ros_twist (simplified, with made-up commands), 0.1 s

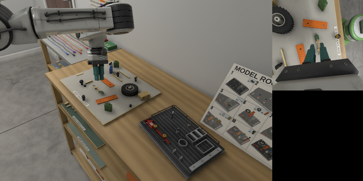R 704 89 85, -25 -37 -90, -97 2 26, 19. Base. Camera 270 -661 649, 55 58 -60, 74 -67 3

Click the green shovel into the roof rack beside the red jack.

twist: {linear: {x: -0.060, y: 0.002, z: -0.071}, angular: {x: 0.00, y: 0.00, z: 0.09}}
gripper: {position: 0.019}
cmd_vel: {linear: {x: 0.000, y: 0.000}, angular: {z: 0.00}}
